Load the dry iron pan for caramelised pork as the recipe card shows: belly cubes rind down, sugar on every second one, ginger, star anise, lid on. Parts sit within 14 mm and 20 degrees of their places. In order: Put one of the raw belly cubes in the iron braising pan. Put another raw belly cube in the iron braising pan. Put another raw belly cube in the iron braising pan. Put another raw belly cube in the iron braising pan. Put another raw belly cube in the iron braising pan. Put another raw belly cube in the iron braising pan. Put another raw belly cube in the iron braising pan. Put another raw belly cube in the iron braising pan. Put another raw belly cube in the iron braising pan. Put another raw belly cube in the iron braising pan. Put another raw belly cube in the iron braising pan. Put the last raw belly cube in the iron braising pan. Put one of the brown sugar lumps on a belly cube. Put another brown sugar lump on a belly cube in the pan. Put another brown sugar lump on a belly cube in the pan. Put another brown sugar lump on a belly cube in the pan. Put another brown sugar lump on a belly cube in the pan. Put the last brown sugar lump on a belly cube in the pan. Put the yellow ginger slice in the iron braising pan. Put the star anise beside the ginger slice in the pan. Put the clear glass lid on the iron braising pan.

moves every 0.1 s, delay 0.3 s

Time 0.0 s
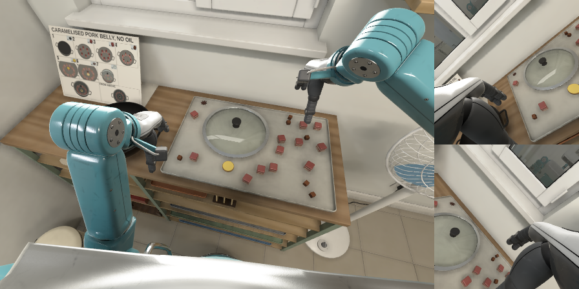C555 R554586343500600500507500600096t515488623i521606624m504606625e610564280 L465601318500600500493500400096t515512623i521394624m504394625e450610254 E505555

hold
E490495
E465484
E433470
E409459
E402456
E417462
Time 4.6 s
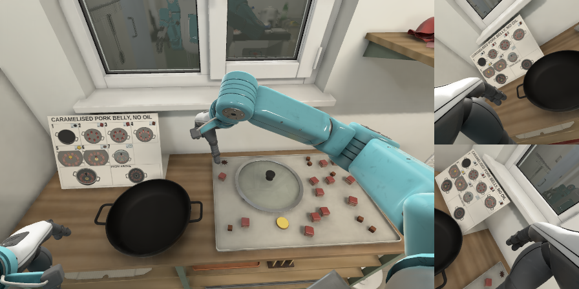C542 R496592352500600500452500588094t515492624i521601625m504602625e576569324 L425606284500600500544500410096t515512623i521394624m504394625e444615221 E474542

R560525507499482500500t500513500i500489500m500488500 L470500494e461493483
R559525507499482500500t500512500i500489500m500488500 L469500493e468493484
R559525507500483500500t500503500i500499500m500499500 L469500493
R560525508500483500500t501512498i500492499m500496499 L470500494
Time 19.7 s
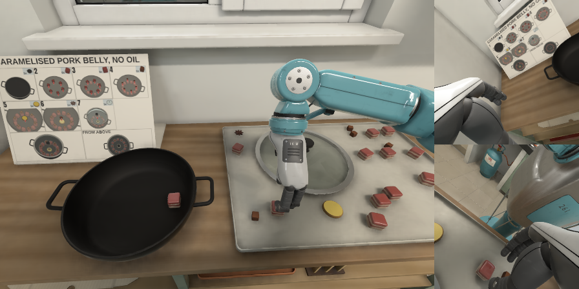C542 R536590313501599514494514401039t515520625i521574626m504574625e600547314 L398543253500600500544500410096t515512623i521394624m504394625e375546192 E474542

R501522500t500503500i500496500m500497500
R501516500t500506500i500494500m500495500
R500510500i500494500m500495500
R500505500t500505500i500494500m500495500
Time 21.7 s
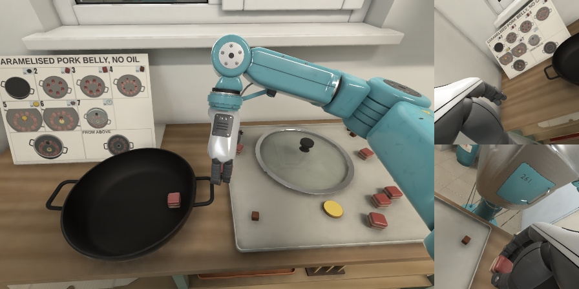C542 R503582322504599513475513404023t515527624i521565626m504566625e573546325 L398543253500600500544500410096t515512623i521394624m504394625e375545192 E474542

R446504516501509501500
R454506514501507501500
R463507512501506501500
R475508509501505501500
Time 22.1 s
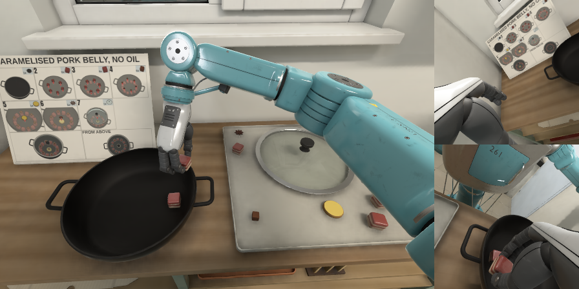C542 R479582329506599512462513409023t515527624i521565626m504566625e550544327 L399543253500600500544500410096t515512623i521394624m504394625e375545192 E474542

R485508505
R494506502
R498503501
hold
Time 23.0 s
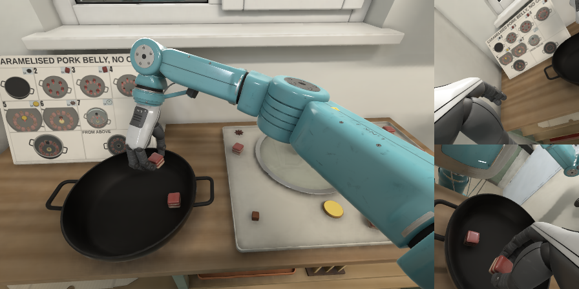C542 R464586333506599512455514412023t515527624i521565626m504566625e532544322 L399543253500600500544500410096t515512623i521394624m504394625e375545192 E474542

R500525500
R501528500e502511500
R500525500
R500519500
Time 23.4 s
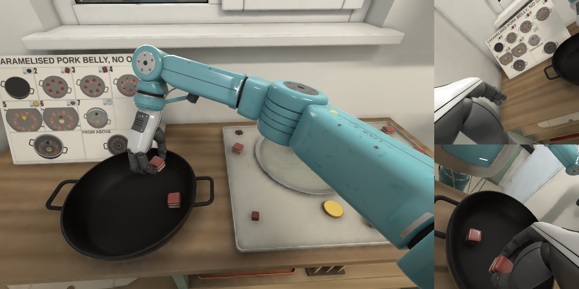C542 R464590333506599512455514412023t515527624i521565626m504566625e532546322 L399543253500600500544500410096t515512623i521394624m504394625e375545192 E474542

R500514500
R500508500t501507498i500495498m500498499
R500504500t500499500i500499500m500499500
R500502500i500501500m500501500
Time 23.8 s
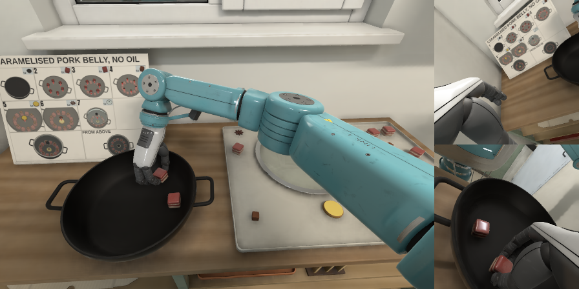C542 R464601333506599512455514412023t516527624i521565626m504566625e532551322 L398543253500600500544500410096t515512623i521394624m504394625e375545192 E474542

Rt500499500i500502500m500502500
R500495500t500499500i500502500m500503500
R500485500t500498500i500503500m500503500
R504471499500502500500t500495500i500506500m500504500
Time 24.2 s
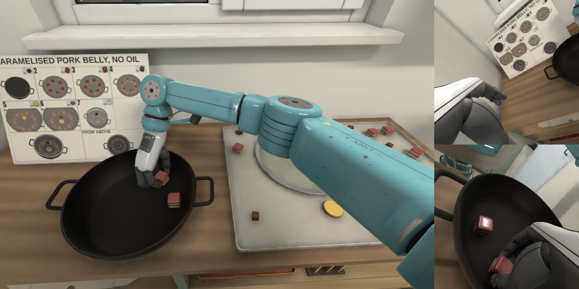C542 R464603333506599512455514412026t515525624i521566626m504567626e532552322 L399543253500600500544500410096t515512623i521394624m504394625e375545192 E474542

R513459497500504500500t500497500
R526457495499508500500t500497500m500503500e537482511
R542465491499513501500
R553476488498516501500
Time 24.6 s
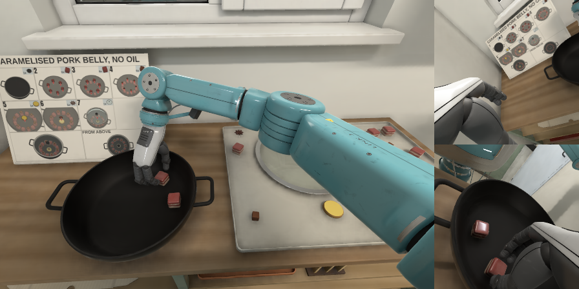C542 R464597333506599512454514412032t515523624i521570626m504571626e533549322 L399543253500600500544500410096t515512623i521394624m504394625e375545192 E474542

R559486487498518501500
R561494487497519501500
R562498487497519501500e575501484
R562500486498519501500e574498476
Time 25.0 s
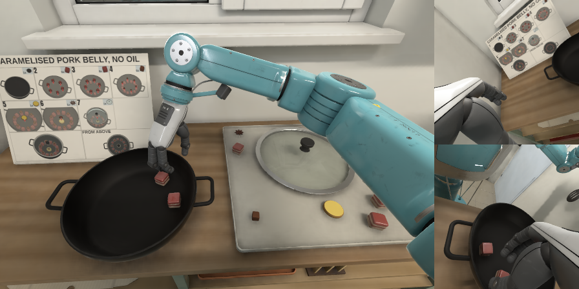C542 R480582330507599511439513421038t515520624i521574626m504573626e555544327 L399543253500600500544500410096t515512623i521394624m504394625e375545192 E474542

R561500486498519501500e572497468
R561501486498519501500
R561501487498519502500
R561501486498519502500
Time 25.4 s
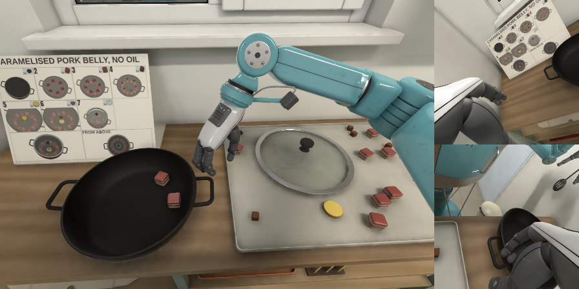C542 R506580324507600507420510441038t515520624i521574626m504574626e587545321 L398543253500600500544500410096t515512623i521394624m504394625e375546192 E474542

R561500486498518501500
R561500486499518501500
R561500486499519501500e536483423
R562501486499519501500
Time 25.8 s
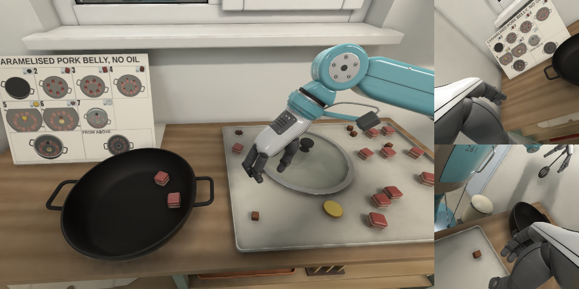C542 R532580318505600503406506466038t515520624i521574626m504574626e615542301 L398543253500600500544500410096t515512623i521394624m504394625e375546192 E474542

R561501487499519502500
R561503487500518502500
R560505487500518501500
R554508488500517501500e495501446
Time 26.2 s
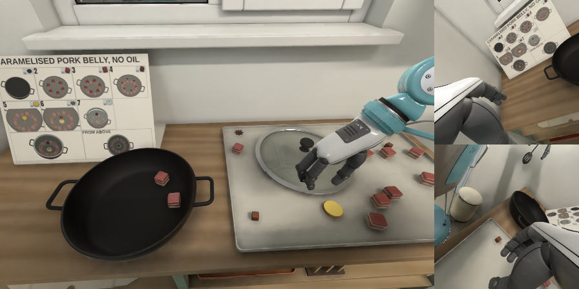C542 R558580313503600501400503493038t515520624i521574626m504574626e632535269 L398543253500600500544500410096t515512623i521394624m504394625e375546192 E474542

R544510490500514501500
R531512492499509500500
R518513496499505499500
R509510499500503499500
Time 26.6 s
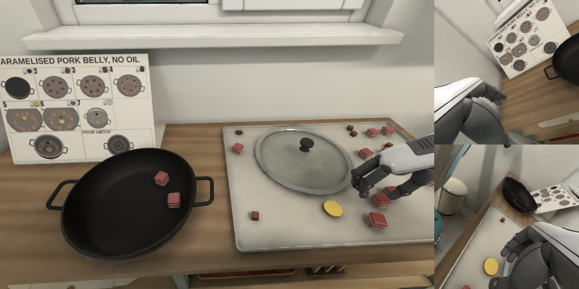C542 R583582307500600500402500519038t515520624i521574626m504574626e633533240 L398543253500600500544500410096t515512623i521394624m504394625e375546192 E474542

R503505500
R501501500500500500500
hold
hold
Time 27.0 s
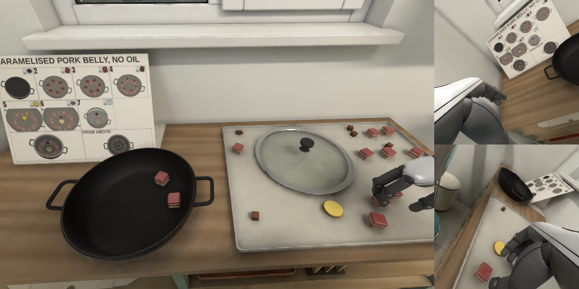C542 R592587305500600500404500529038t515520624i521574626m504574626e631534233 L398543253500600500544500410096t515512623i521394624m504394625e375545192 E474542

R498506500
R496514499
R494522499
R494526500
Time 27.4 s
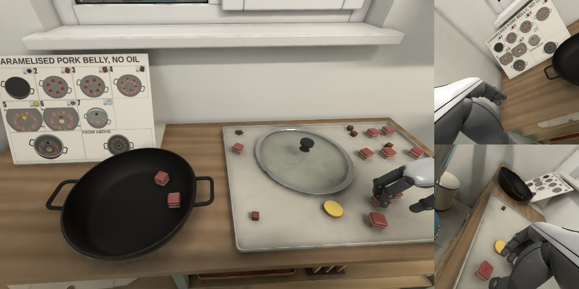C542 R593588305500600500404500529038t515520624i521574626m504574626e631534233 L398543253500600500544500410096t515512623i521394624m504394625e375545192 E474542

R496525500
R497521500t500504500i500495500m500497500
R498516500t500506500i500492500m500494500
R500510500t500506500i500492499
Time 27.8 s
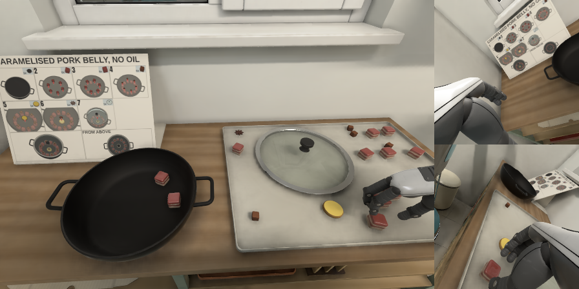C542 R591596305500600500404500529038t515520624i521574626m504574626e632535234 L398543253500600500544500410096t515512623i521394624m504394625e375545192 E474542

R501505500t500505500i500492499m500494500
Rt500501500i500498500m500494500
Rm500499500
R500499500t500506499i500496499m500499499
